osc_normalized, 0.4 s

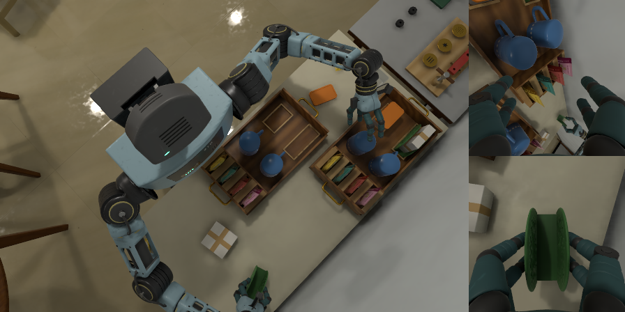R 539 -172 857, -15 43 -89, 94 34 0, 44, tips 19 -30 131, 19 30 131, -19 29 131, -19 -29 131. L 398 461 994, 63 -32 -71, 67 -25 70, 94, tips 19 55 131, 19 -55 131, -19 -55 131, -19 55 131. Base. Camera 291 -12 2021, -12 10 -99, 69 72 -1

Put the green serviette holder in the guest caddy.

[0.068, 0.427, 0.319, -0.004, -0.002, -0.178, 0.49, 0.000, 0.000, 0.000, 0.000, 0.000, 0.000, 0.000, 0.000, 0.000, 0.000, 0.000, 0.000, 0.000, 0.000, 0.000, 0.000, 0.000, 0.000, -0.69, 0.000, 0.000, 0.000, 0.000, 0.000, 0.000, 0.000, 0.000, 0.000, 0.000, 0.000, 0.000, 0.000, 0.000, 0.000]
